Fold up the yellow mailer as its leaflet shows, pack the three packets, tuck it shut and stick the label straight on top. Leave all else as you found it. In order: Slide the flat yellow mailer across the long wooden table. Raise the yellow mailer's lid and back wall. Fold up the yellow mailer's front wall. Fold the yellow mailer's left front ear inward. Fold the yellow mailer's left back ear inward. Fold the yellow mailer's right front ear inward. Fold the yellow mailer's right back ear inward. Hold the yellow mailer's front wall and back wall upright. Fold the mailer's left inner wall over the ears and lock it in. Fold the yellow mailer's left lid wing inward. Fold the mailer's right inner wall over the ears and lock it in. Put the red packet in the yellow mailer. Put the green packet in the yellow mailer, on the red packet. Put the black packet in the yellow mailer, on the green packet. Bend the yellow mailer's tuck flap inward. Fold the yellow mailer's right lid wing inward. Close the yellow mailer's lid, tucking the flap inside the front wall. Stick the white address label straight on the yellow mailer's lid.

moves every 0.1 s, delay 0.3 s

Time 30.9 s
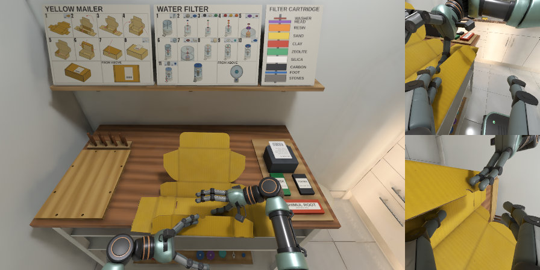C541 R505660333412547503453412500104t500442646i512563647m488563647e557634253 L497661304591534522524500403126t500574646i512426646m488433649e444633212 E500541

Rt500462485 Lm500487494
Rt500462485 L500502501
Rt500464485 L500498491500500497500m500487494
Rt500465485 L499491480501500493500t500496500i500503500m500497498
Rt500466486 L498479479501500492500t500493502i500506502m500508503
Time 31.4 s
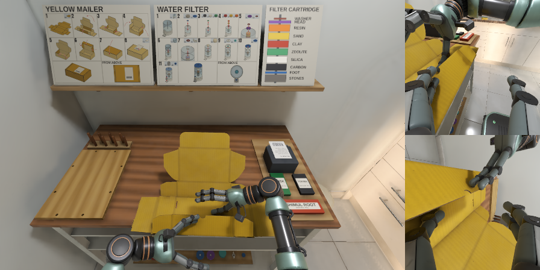C541 R505660334412547503453412499107t500439645i512563647m488563647e557634253 L497661304591534522523501403126t500574646i512427647m488429648e444633213 E500541

Rt500466486 L496469488500501494500t500484505i500513504m500518506
Rt500467487 L487471502500503499500t500474505i500521504m500525506
Rt500468487 L476482513499505504500t500474503i500521503m500522504
Rt500468488 L465493521499507507500t500480500i500516501m500517501
Rt500469488 L458499524499509509500t500519495i500488496m500488496
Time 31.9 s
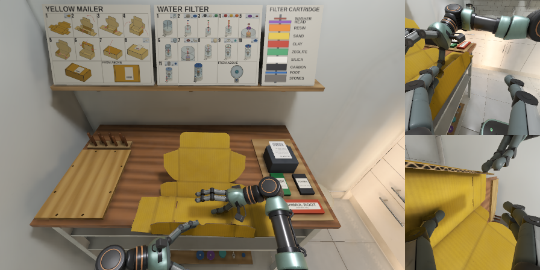C541 R505660334412547503453412500107t500439646i512563647m488563647e557634253 L496653296594525523523500403117t500567648i512433648m488431648e441630205 E500541

L455502525499509509500t500520494i500488495m500487495
Rt500470489 L456502524499508509500t500512495i500490496m500494496
L457502523499508510500t500496497i500499498m500504498
L459503522499508510500t500491499i500506499
Rt500470490 L468513518499507508500i500504500m500504500
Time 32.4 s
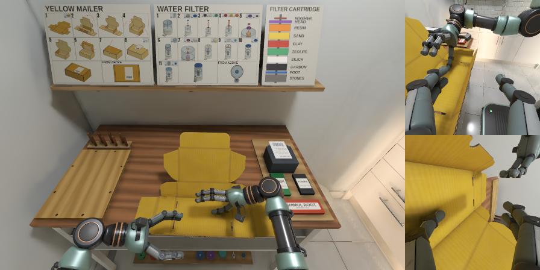C541 R505660333412547503453412500105t500441645i512563647m488563647e557634253 L478648305593537510511501401099t500559648i512443649m488442649e416631220 E500541

L477525513499505505500i500508500m500505500
L489538506t500494500
Rt500470490 L496542503t500500501i500505500m500504500
L500531500500500501500t500499500i500505500m500505500
Lt500499500
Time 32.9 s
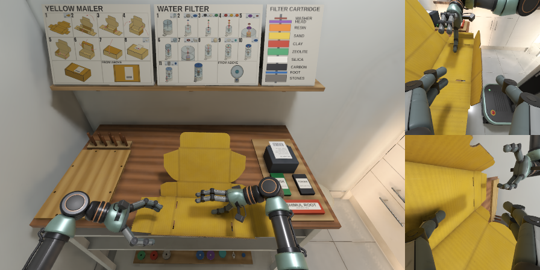C541 R505660333412547503453412500105t500441645i512563647m488563647e557634253 L459654313587549498498500400088t500552645i512447647m488447647e404627236 E500541

hold
Lt500501500m500501500
Lt500494500i500506500m500506500
L501500501t500498500i500501500m500501500
Rt500469489 L502501502t500494500i500504500m500505500
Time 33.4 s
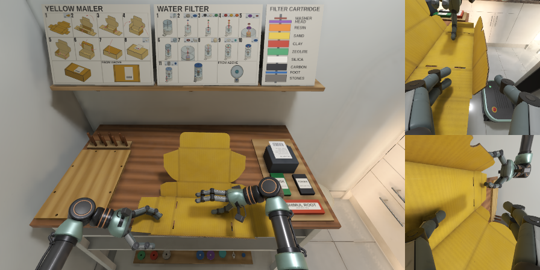C541 R505660333412547503453412500105t500441645i512563647m488563647e557634253 L458666314587550498497500400079t500550646i512453647m488453647e408629237 E500541

L502501503t500501500i500497500m500498500
hold
Rt500469490 Li500497500
Rt500470491
hold
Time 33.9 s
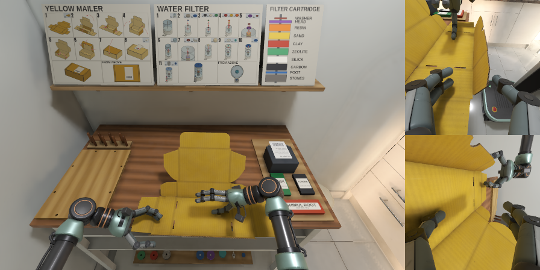C541 R505660333412547503453412500105t500441644i512563647m488563647e557634253 L458666314587550498497500400071t500545646i512457647m488457647e408630237 E500541

Rt500471491 L501500502
L501503504
L502504509500501501500
L504502521500501502500
L507499533500500503500
L509498538500500504500
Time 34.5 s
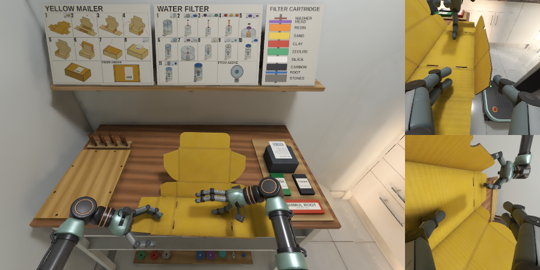C541 R505660333412547503453412500105t500441644i512563647m488563647e557634253 L458667315587550498497500400076t500547646i512454647m488454647e408630238 E500541

L514498536500500504500
L524499523t500498500
L534500512
L539500504
L533499502t500498500
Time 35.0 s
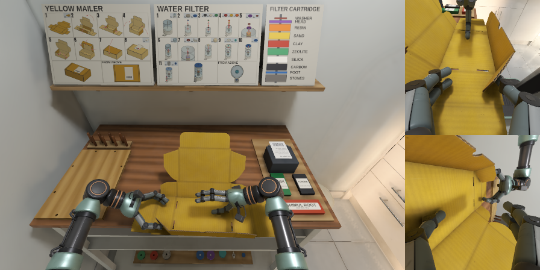C541 R505660333412547503453412500105t500441644i512563647m488563647e557634253 L461667329584554497496500400078t500549646i512454647m488454647e417631252 E500541

L503500503
L468501504
L449501506
L448499506t500501500
L449499507
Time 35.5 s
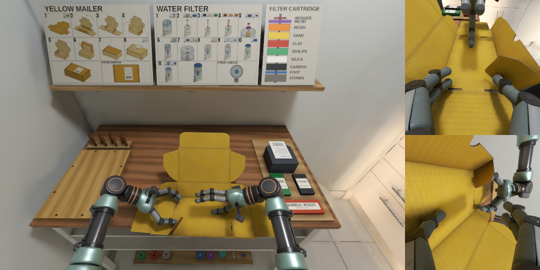C541 R504660333412547503453412500104t500442644i512563647m488563647e556634252 L471667333584555497496500400075t500546645i512454647m488454647e427633255 E500541

L455500509
L472502522500500499500
L492503533500500497500
L503504541500500497500
L508504538500500497500
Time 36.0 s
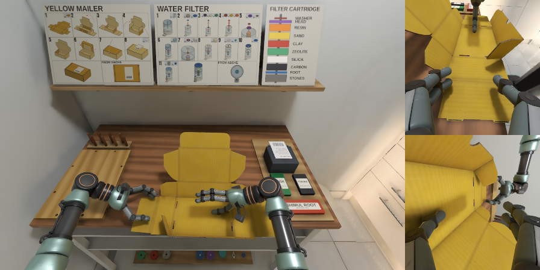C541 R505660333412547503453412500105t500441644i512563647m488563647e557634253 L447667337584554497497500400075t500547645i512454647m488454647e411626260 E500541

L517502523
Rt500470491 L527501507
L532500499
L530499495
L520499483500500502500
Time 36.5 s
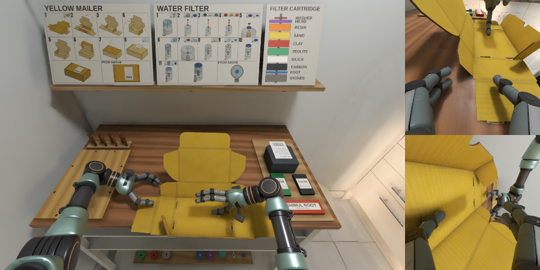C541 R505660333412547502453412501104t500442644i512563647m488563647e557634252 L449668352587549497496500400075t500547645i512454647m488454647e416618279 E500541

Rt500469490 L508498471500500503500
Rt500468490 L501497463500500503500
Rt500467490 L502496464500500502500t500503500i500498500m500497500
Rt500466489 L507497471499500501500
L512498479499500501500t500506500i500498500m500494500
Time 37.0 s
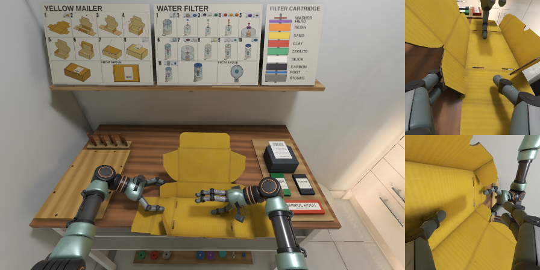C541 R505660333412547502453412500104t500442645i512563647m488563647e557634252 L460668344585553497497500400076t500547645i512452647m488454647e420625269 E500541

Rt500465488 L517499490i500498500
L520499496t500505500i500498500m500495500
Rt500465487 L521499501t500505500i500495501m500495500
Rt500464487 L522500501i500497501
L522500501t500508500i500493501m500494500
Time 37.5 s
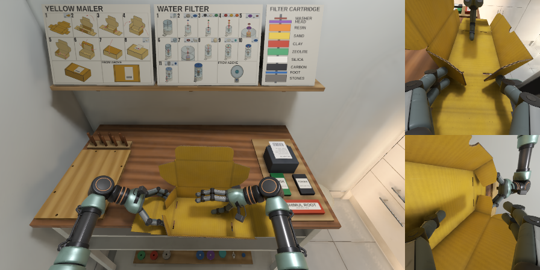C541 R505660333412547503453412500105t500441645i512563647m488563647e557634253 L464667333584555498497500400086t500552646i512447646m488449647e420631255 E500541

Rt500464486 L522500500i500496500m500496500
L521500501t500511499i500492499m500493500
L521500501t500507499i500495499m500496500
L521500501t500511498i500490499m500492500
L520500501t500509498i500496500m500493499
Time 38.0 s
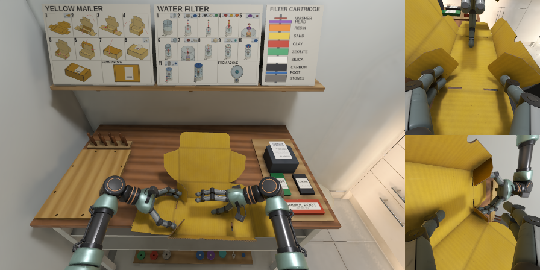C541 R505660333412547503453412500106t500440646i512563647m488563647e557634253 L474666333584554497497500400104t500561646i512439647m488442647e427633255 E500541

Rt500463485 L512500501i500499500m500493499
L501500501i500503501m500495499
L480501502t500501500
Rt500465486 L462501502t500499501i500501500
L453500503t500498501
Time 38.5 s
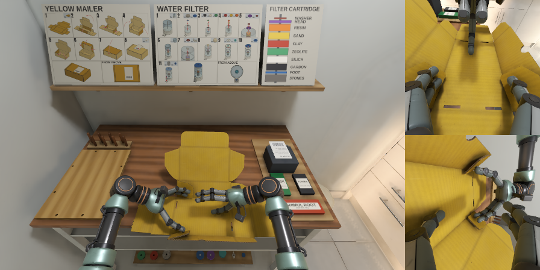C541 R505660333412547503453412500106t500440646i512563647m488563647e557634253 L482666333584554497497500400123t500573644i512431646m488434647e434634255 E500541

Rt500466486 L456500503t500496502i500501500m500499500
Rt500467487 L473500502t500491503i500504501m500505501
Rt500468487 Lt500487503i500507502m500509502
Rt500468488 Lt500497501i500502501m500502501
Rt500469489 Lt500503498i500497499m500498499
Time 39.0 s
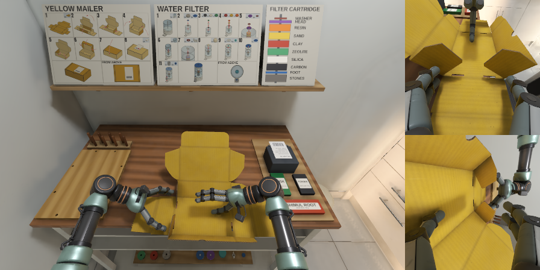C541 R505660333412547503453412500106t500440645i512563647m488563647e557634253 L464666333584554497497500400121t500571645i512433647m488431646e421631256 E500541

Rt500470489 Lt500506498
Rt500470489 Lt500503499m500498499
Rt500471491m500499500
R508500499498501500500t500489499i500498500m500498500 L499493501507504500500
R517481500497502500500t500494501i500497500 L495483501517511500500t500499500i500501500m500501500
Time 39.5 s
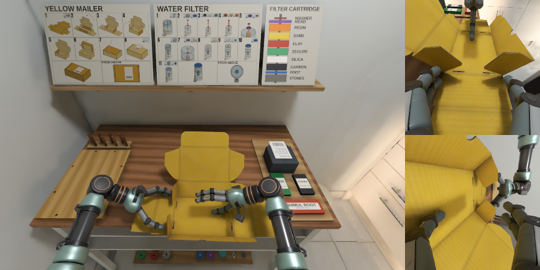C541 R505660333412547503453412500105t500441644i512563647m488563647e557634253 L463666333584554497497500400116t500567645i512434647m488434647e419630256 E500541

R531472496492505501500t500498500i500496500m500497500 L493476501524516500500
R543475490485509502500t500502501i500499500m500499500 L494473500526517499500t500499500
R551488484478512501500t500512502i500492501m500491501 L499474498526517499500t500499500m500501500
R555493483474514501500t500505500i500496500m500496500 L505476498527518499500i500501500
R552497483474514501500t500504500m500497500 L511481499526517499500t500498501i500502501m500502501
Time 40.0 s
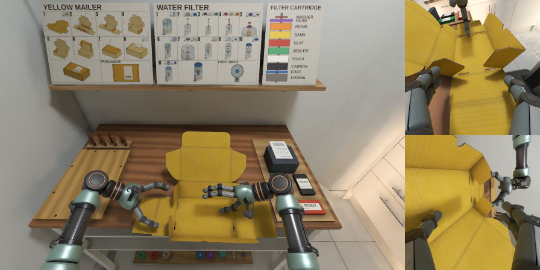C541 R513653331412548503453412510108t500436645i512560647m488560647e563634250 L460659333584555497481523405116t500567646i512434647m488434647e416629254 E500541

R549500484474514501500i500499499m500499499 L514483500526517499500t500494501i500506501m500505501
R539504484473515501500t500502500i500498500m500498500 L516483500526517499500t500498500i500502500m500502500
R528510483473515501500t500503500i500497500m500498500 L517483499526517499500t500494501i500505501m500505501
R518514483472515501500t500504500i500497500m500497500 L517483499526517499500t500501500i500499500m500500499
R513516483472515500500t500507500i500493500m500493500 L517483499526517499500t500502499i500498499m500499499
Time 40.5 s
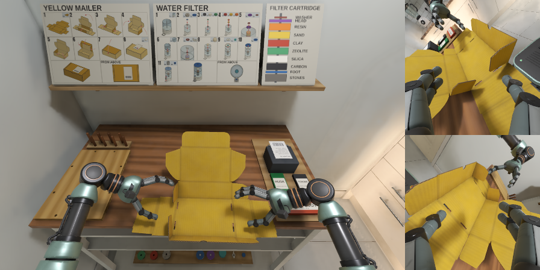C541 R539651324413548503462427557096t500442646i512555647m488555647e590629243 L464649333584555497457563435108t500563646i512438647m488437647e415629256 E500541

R512517484472516500500t500502500i500497500m500497500 L521484499526517499500
R512518484472516500500i500498500m500498500 L527487499526517499500
R510518483472515500500t500509500i500492500m500492500 L536496498520513499500m500499500
R507518483473515500500t500502500i500497500m500498500 L544508497510507499500
R493516486479512500500t500503500i500498500m500498500 L544522497503502500500
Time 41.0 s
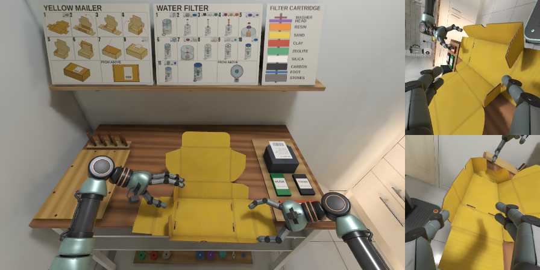C541 R548658316413549503484466593085t500448646i512550647m488550647e600625235 L474641333584555497446583485109t500564646i512437647m488438646e423630258 E500541

R474513491488507500500t500501500i500497500m500497500 L539532498
R469508495496502500500t500508500i500492500m500492500 L526539498
Rt500501500i500499500m500499500 L513541498500500500500
R495500499i500503500m500503500 L504535499
L501525499
